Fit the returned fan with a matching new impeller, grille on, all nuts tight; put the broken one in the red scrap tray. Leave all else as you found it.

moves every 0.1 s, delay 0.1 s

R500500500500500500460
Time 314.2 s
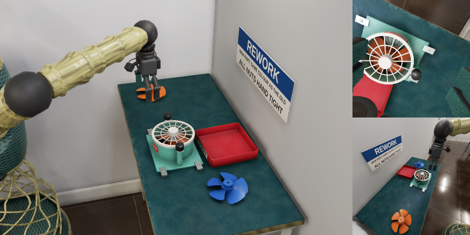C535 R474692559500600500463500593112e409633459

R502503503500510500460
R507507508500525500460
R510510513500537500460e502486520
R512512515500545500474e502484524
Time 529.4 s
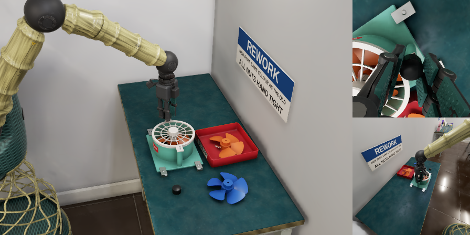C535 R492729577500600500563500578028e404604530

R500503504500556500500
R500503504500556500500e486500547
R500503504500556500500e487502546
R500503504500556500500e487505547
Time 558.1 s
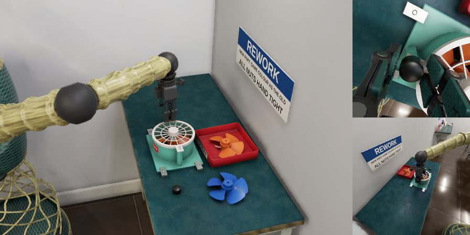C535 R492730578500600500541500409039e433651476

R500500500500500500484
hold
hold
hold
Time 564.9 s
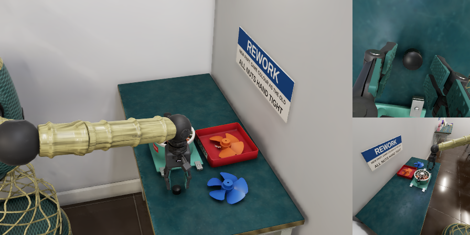C535 R502745496500600500401500487050e404653436

R498513501499500500491e502507498
R498512501e502507498
R499510500e501504499
R500505500e500501499
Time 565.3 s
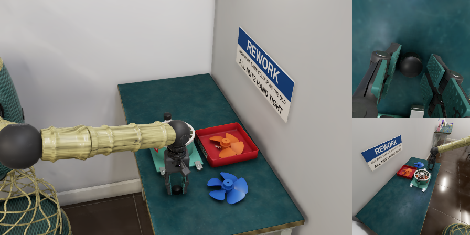C535 R502750496500600499401500487042e405656436

R500502501500500499484e500501499
Re500501499
hold
hold
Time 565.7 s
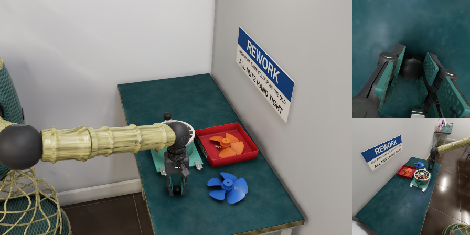C535 R502751496500600499401500487029e405656436

R499498501
R499490501500500500496
R500479504500497500500
R501467512500482500500
R501460521500466501500
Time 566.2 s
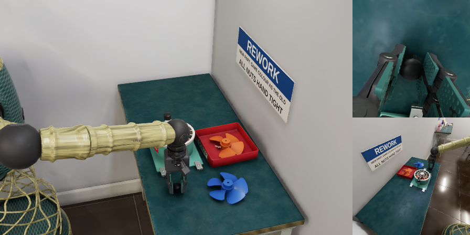C535 R502747497500600500401500486028e404655436

R502458528500456501500e505493509
R502459531500453501500e508494511
R502467534500453500500e510493514
R503476539501454500500e514493518
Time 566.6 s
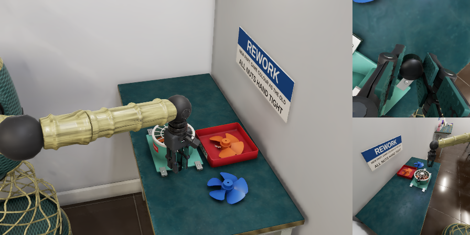C535 R503730507500600499426499433028e406651440

R503487543500455501500e518496521
R504496543500458500500
R502503531501471500500
R500506518501484500500
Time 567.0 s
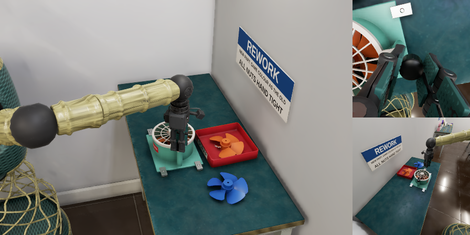C535 R504724525500600499483499401028e413649449

R500504507
R500502502500498500500
hold
hold
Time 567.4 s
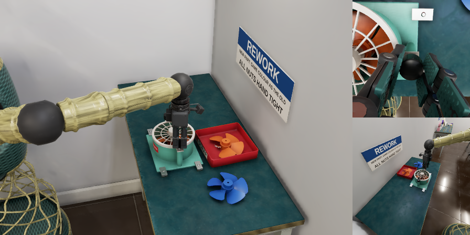C535 R504725529500600499498499400028e416649451

R500501500
R500503500500501500500
R500504500500503500500
R499504501500506500500
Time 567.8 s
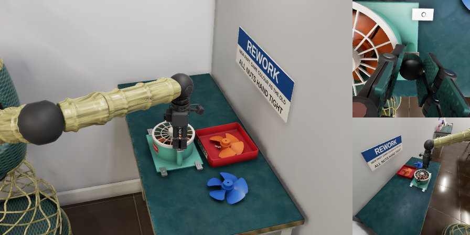C535 R505726529500600499497499400028e416649451

R499504501500511500500
R500505500500515499500
R500505500500517499500
R500504500500520500500
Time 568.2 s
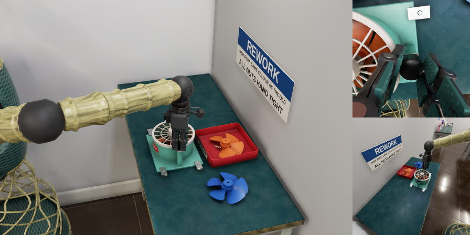C535 R504728529500600500483500402028e416648452

R500503500500528500500e500495504
R500503500500538500500
R500503500500547500500
R500503500500553500500e497484512
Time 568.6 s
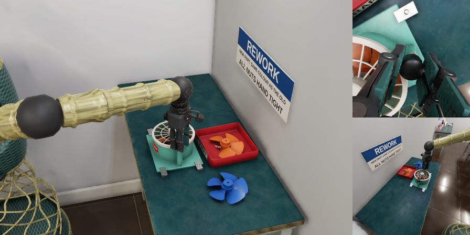C535 R504728529500600500445500417028e415645454

R500503501500555500500
R500503500500557499500e496481515
R500503501500557499500
R500503500500556500500
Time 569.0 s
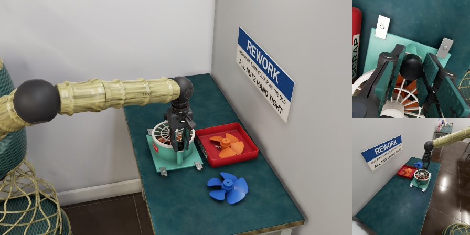C535 R504729529500600500402500482028e413637459

R500503501499555500500e495477523
R500503501499556500500
R500503501499556500500
R500503501499556500500e495475531
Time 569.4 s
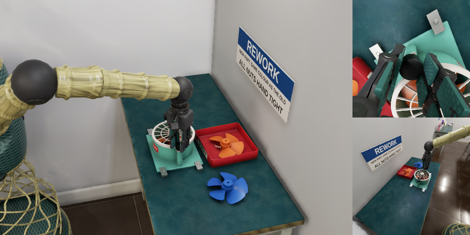C535 R504729529500600501420500560028e411628468

R500503501499556500500
R500503501499556500500e495477536
R500503501499556500500
R500503501499557500500
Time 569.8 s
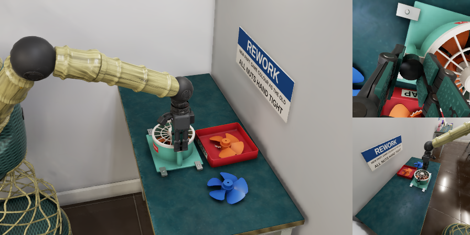C535 R504729529500600500490500599028e408617482

R500503502499556500500e496481543
R500503502499555500500
R500503502499556500500
R500503502499556500500e497489548
